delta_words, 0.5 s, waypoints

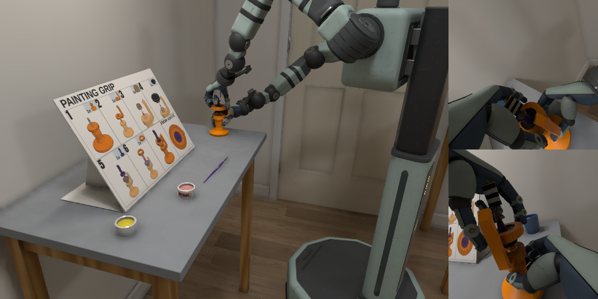R -18 416 1221, -35 41 -84, -93 -4 36, 25, tips 13 21 105, 19 59 105, 3 57 105, -10 56 102. L -20 345 1219, 10 99 13, 82 -1 -57, 60, tips 13 -3 105, 20 -75 105, 5 -75 106, -8 -34 55. Base. Camera 1258, 0 40 92, 100 0 0

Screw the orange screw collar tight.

R right 1 down 4 away 1 tipaway 0 close 15t500513497i499492498m500497499r499500500 L right 1 down 1 away 1 cw 1 close 13t500493500i500508500m500507500r500500500 B500500500
